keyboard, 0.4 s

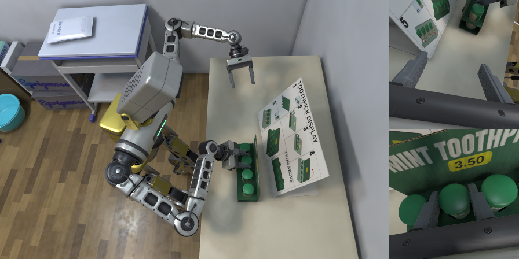R 104 1094 414, 76 64 -3, -4 0 -100, 44. L 111 1007 759, 16 58 -80, -98 0 -19, 81. Base. Camera 1172, -10 88 47, 99 11 0

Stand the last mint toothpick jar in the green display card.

R> f1 z10
